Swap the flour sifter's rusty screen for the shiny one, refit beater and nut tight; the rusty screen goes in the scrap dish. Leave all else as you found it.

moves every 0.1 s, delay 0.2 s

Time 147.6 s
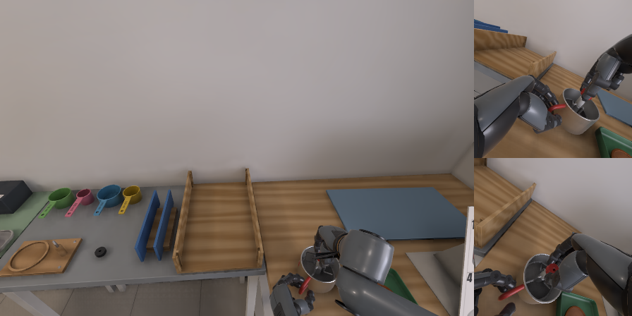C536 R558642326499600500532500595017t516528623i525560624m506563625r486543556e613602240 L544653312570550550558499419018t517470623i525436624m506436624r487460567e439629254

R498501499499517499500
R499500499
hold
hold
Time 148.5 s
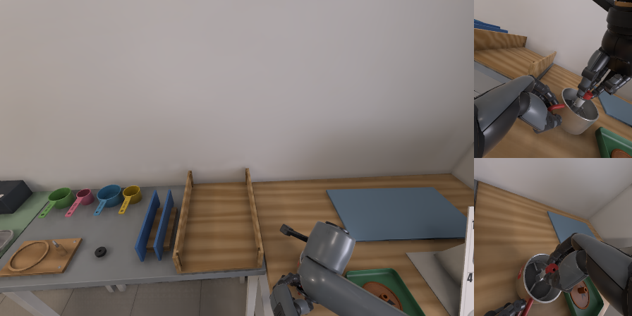C536 R558642326500600500566500575019t516526624i525561625m506563625r486543556e607607245 L544653312570550550558499419018t517470623i525436625m506436624r487460567e439629254

R500501499500463500500t500498500i500502500m500502500e531469480
R501499499500457500500t500494500i501509500m500508500r500498504
R502499499500456500500i501509500m500507500r500499505
R501499500500458501500t500497500m500504500r500499505
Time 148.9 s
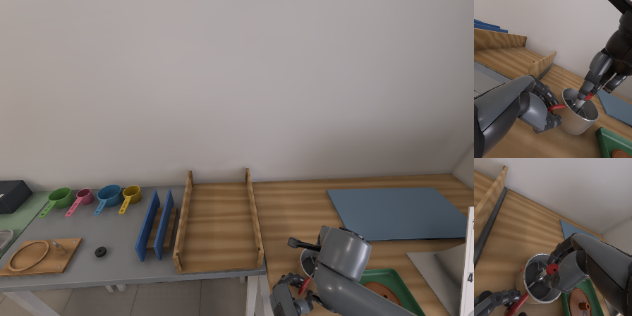C536 R558642326501600499523501597027t517523623i525565625m506567625r486543557e617597239 L544653312571550550558499419018t517470623i525436625m506436624r487460567e439629254

R500499501501461501500t500501500i500502500r500499506
R500498501501464501500r500499505
R501498500500468501500r500499504
R501498500500472501500r500499502
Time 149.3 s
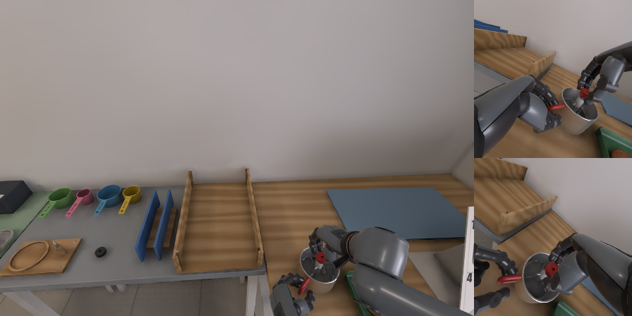C536 R558642325501600500465501594034t517521624i526572625m506571625r487541564e625581235 L544653312571550550558500419018t517470623i525436625m506436624r487460567e439629254

R501499501501474500500
R501499501500477500500r500500501
R500499501500478500500
R500499500500478500500
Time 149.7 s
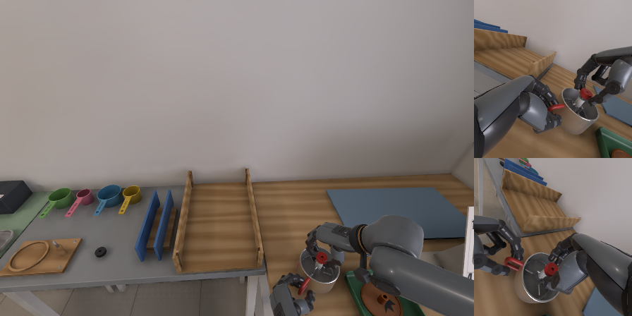C536 R559642325501600500435500576033t517522624i526571625m506571625r487540566e627572239 L544653312570550550558500419018t517470623i525436625m506436624r487460567e439629254

R501500500500478500500
R501500500499478500500
R500500500499476500500
R499499500500472500500
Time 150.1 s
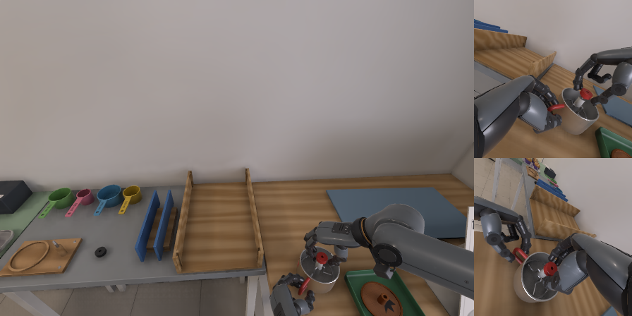C536 R559642326500600500414500551033t517522624i526571625m506571625r487540567e626569244 L544653312570550550558500419018t517470623i525436625m506436624r487460567e439629254

R499499500500469500500
R500499500500466500500
R500500501500462500500
R500500501500457499500
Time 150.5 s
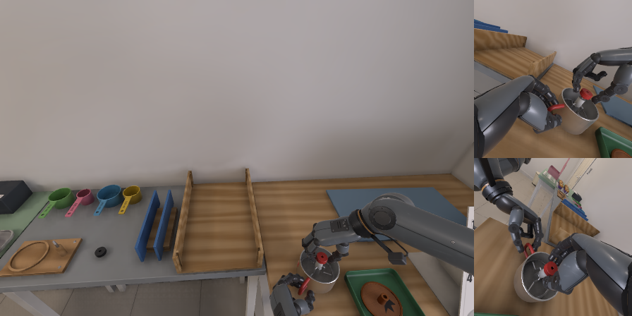C536 R559642325500600500400500503033t517522624i526571625m506571625r487540567e623574252 L544653312570550550558500419018t517470623i525436625m506436624r487460567e439629254

R500501500500453499500e478507537
R500500500500450499500
R500500501500452499500
R500500501499466498500
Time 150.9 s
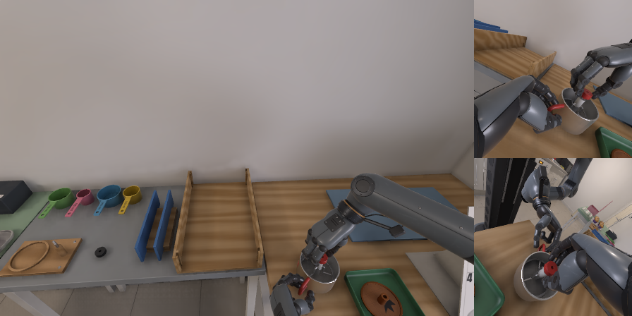C536 R559642326499600500421499439033t517522624i526571625m506571625r487540567e614578267 L544653312570550550558500419018t517470623i525436625m506436624r487460567e439629254

R500500501500482498500
R501500500500493499500
hold
hold
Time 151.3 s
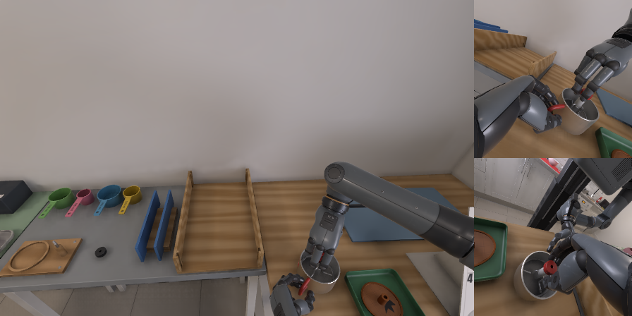C536 R559642326500600500446500416033t517522624i526571625m506571625r487540567e609579273 L544653312570550550558499419018t517470623i525436625m506436624r487460567e439629254

hold
R501500497
R502499495
R502498496
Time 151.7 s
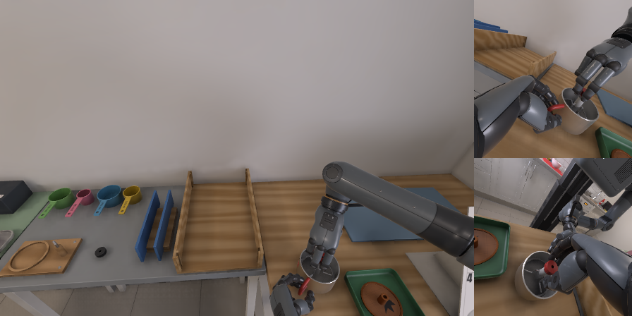C536 R559642326500600500446500416033t517522624i526571625m506571625r487540567e609578273 L544653312571550550558499419018t517470623i525436625m506436624r487460567e439629254

hold
hold
hold
R500500500500501500500t500505500i500495500m500495500
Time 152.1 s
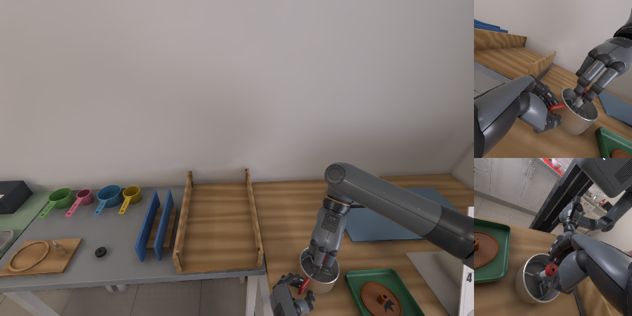C536 R560641325500600500446500416033t517522624i526571625m506571625r487540567e610578272 L544653312570550550558499419018t517470623i525436625m506436624r487460567e439629254

R500500500500502500500
Rt500505500i500495500m500495500
Rt500504500i500495500m500495500
Rt500499500i500495500m500495500
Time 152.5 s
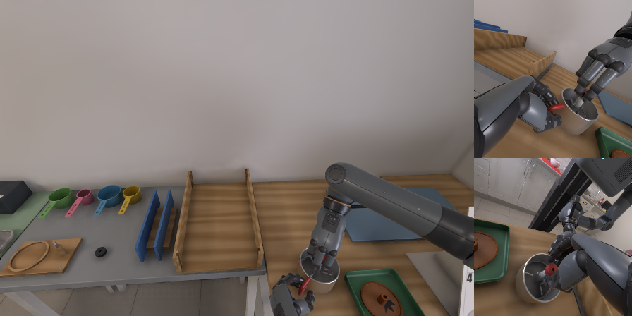C536 R560642325500600499444500417024t517526624i525566625m506566625r487540567e610578272 L544653312570550550558500419018t517470623i525436625m506436624r487460567e439629254

Ri500495500m500499500
Ri499495500
R500500500500501500500t501516496i500494498m500492497r500500499
R500500500500506500500t503530490i499487495m500485494r500500497
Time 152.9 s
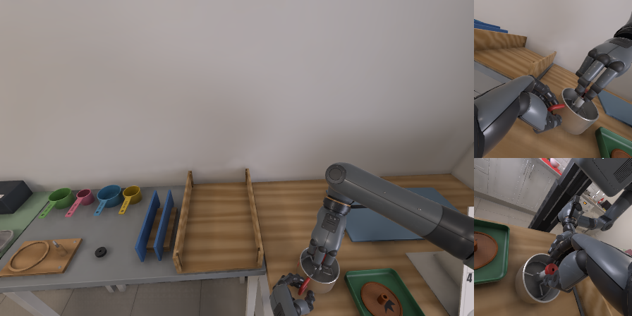C536 R560641325500600499445500417022t517525624i525562625m506565625r487540567e610578272 L544653312570550550558500419018t517470623i525436625m506436624r487460567e439629254

R500500501500514500500t503530489i499487494m500485493
R500500500500529500500i499486495r500500497e515496483
R500500500500542500500i499487495m500485493r500500497
R500500500500547500500t504529489i499486495m500484493r500500497
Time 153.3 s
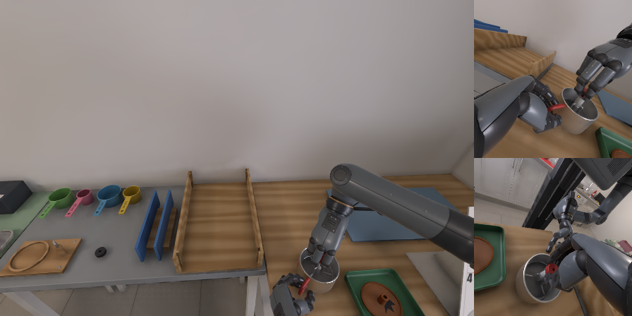C536 R560641325500600499427500432017t516529623i525561624m506564624r487540564e613577268 L544653312571550550558499419018t517470623i525436625m506436624r487460567e439629254

R500500501501546501500t505533487i499484494m500482492r500500497
R500500501501544501500t505536484i499482493m500480491r500500497
R499500501500540501500t506538482i498481492m500479490e515485472
R499500501500535500500r500501497
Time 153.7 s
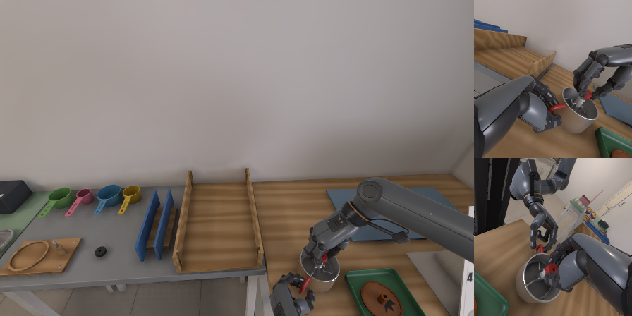C536 R559641325500600500400500501017t516529623i525561624m506564625r487541559e622574254 L544653312571550550558499419018t517470623i525436625m506436624r487460567e438629254

R499500501500531500500
R500500500500528500500
R500500500500525500500r500501499
R499500500501523500500
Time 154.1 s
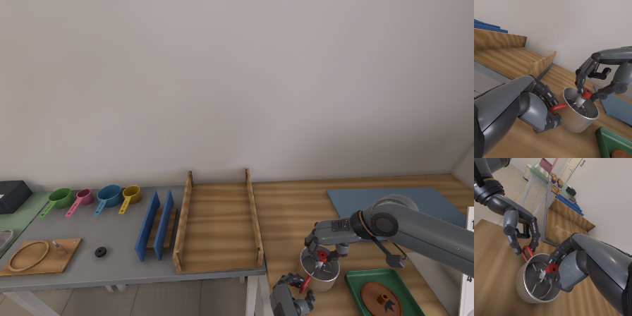C536 R559642325501600499409501540016t516530623i525561624m506564625r487541557e626569246 L544653312571550550558499419018t517470623i525436625m506436624r487460567e439629254

R499500500501522501500
R499500500500522501500t505534485i499483493m500481491r500501500
R499500500500522500500t506537482i498481492m500479489
R499500500500522500500t505535485i499483493m500480491
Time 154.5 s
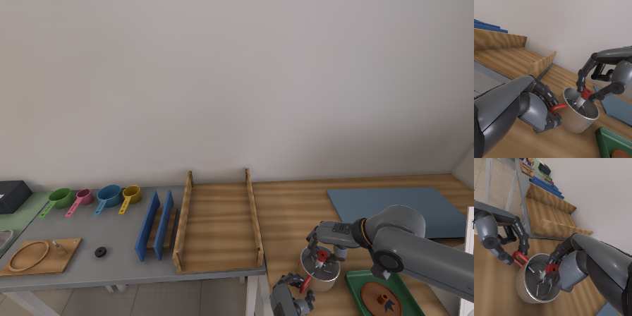C536 R559642326500600500427500569016t516529623i525561624m506564625r486542556e627569241 L544653312571550550558499419018t517470623i525436625m506436624r487460567e439629254

R499500500500524500500t506536484i499482493m500480490
R499500500500527500500t506537482i498481492m500479489
R499500501500530500500
R499500501500534500500
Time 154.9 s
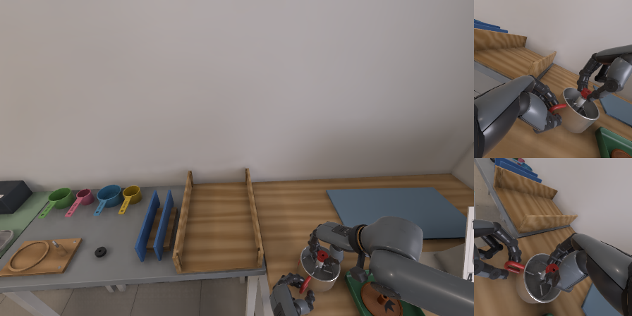C536 R558641326500600500456500590016t516530623i525561624m506564625r486543557e626576237 L544653312570550550558499419018t517470623i525436625m506436624r487460567e439629254

R499500501500538500500
R498501501500541500500e481539511
R498501502499543500500
R498500502499544500500
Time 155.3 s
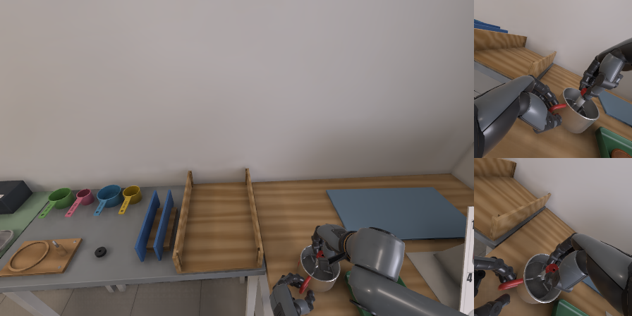C536 R558641326500600500518500598016t516530623i525561624m506564625r486543557e621591238 L544653312570550550558500419018t517470623i525436625m506436624r487460567e438629254

R498500501499542499500
R498500500499530499500
R498500500499516499500
R500500500499507500500
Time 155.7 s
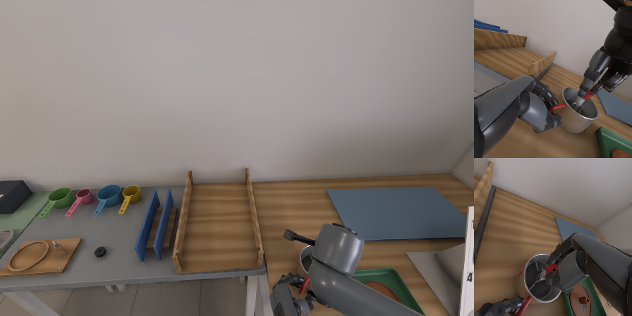C536 R558641327500600500564500577016t516530623i525561624m506564625r486543557e609605246 L544653312570550550558499419018t517470623i525436625m506436624r487460567e439629254

Re500499503
Rt505532487i499485494m500482491r500500499
Rt505527490i499487495m500484493
Rt503521493i499490497m500488495
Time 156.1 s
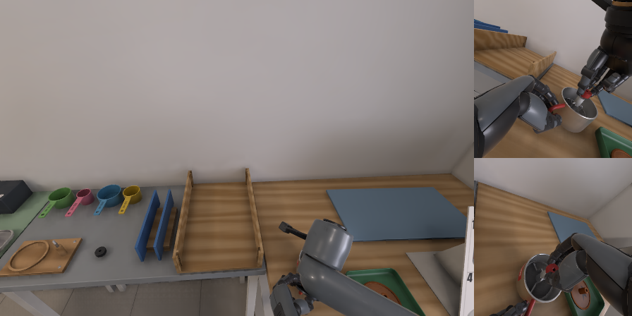C536 R558641327500600500567500574017t516529623i525561624m506564625r486543556e607605248 L544653312570550550558499419018t517470623i525436625m506436624r487460567e439629254

R500500500500499500500t501507498i500497499m500496498r500500501
R499500500500498500500t499500500i500501500m500501500r500500501
R499501499500496500500t500499500i500501500m500501500
R500501499500491500500t500499500i500501500m500502500
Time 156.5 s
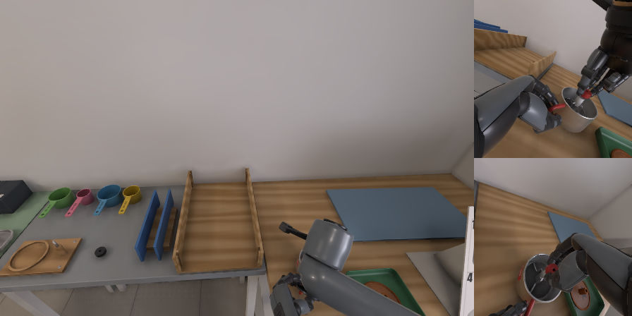C536 R558641327500600500566500575019t516528623i525562625m506565625r486543556e608605248 L544653312570550550558499419018t517470623i525436625m506436624r487460567e439629254

R500500499500477500500t500499500i500502500m500502500
R501500499500463500500t500495500i501506500m500505500r500499501e529470480
R502500499500457500500t500493500i501509500m500507500r500499505
R502499499501456500500i501506500m500505500r500497507
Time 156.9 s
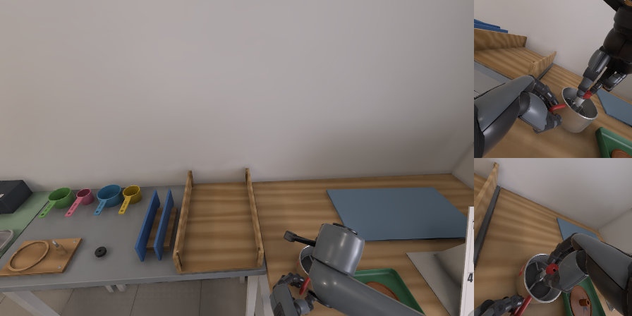C536 R558642327500600499531501595027t517524623i525567625m506569625r486542557e615598243 L544653312571550550558499419018t517470623i525436625m506436624r487460567e439629254

R501499499501458501500t500498500m500501500r500498507
R500499499500461501500t500501500r500499505e517460494
R500498500500465500500t500502500r500500503
R501499501501468500500
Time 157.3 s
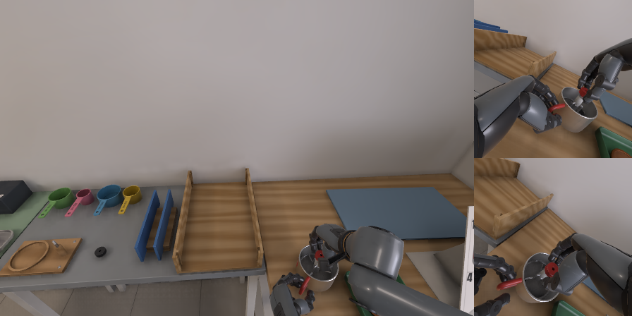C536 R558642326501600499477501597035t517520623i526571625m506572625r487540565e624582237 L544653312570550550558500419018t517470623i525436625m506436624r487460567e439629254

R501499500501472501500r500500501
R501499500500475501500
R501499500500476500500
R501499500500478500500
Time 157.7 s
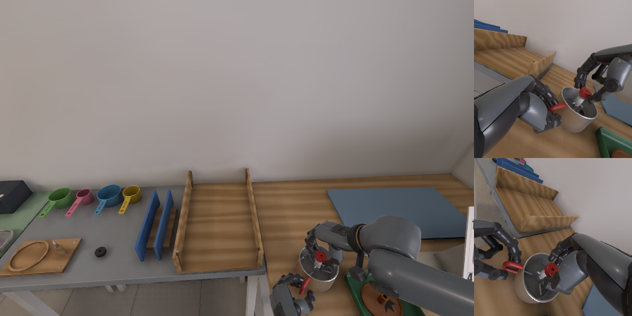C536 R558642326500600500438500579033t517522623i526571625m506571625r487540566e627571240 L544653312570550550558500419018t517470623i525436625m506436624r487460567e439629254

R501500500499479500500
R501500500499478500500
R500499500500477500500
R500499500500476500500
